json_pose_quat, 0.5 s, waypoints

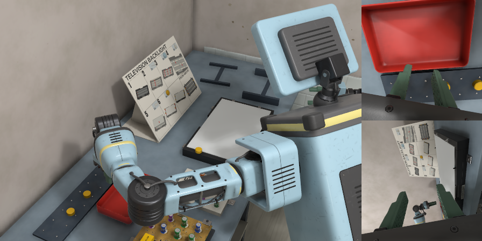R 448 -244 158, 56 82 -8, -7 -6 -100, 50. L 403 593 86, 1 0 -100, -37 93 -1, 35. Base. Camera -577 804 1025, 74 -34 -59, -42 -91 1
{"right": {"position": [0.448, -0.244, 0.158], "rotation": [0.649, -0.701, 0.225, -0.192], "gripper": 0.050}, "left": {"position": [0.403, 0.593, 0.086], "rotation": [0.004, -0.189, 0.982, -0.002], "gripper": 0.035}, "base": [0.000, 0.000, 0.000]}

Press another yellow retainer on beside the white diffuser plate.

{"right": {"position": [0.448, -0.244, 0.157]}, "left": {"position": [0.379, 0.747, 0.069], "rotation": [0.005, -0.189, 0.982, 0.000]}}
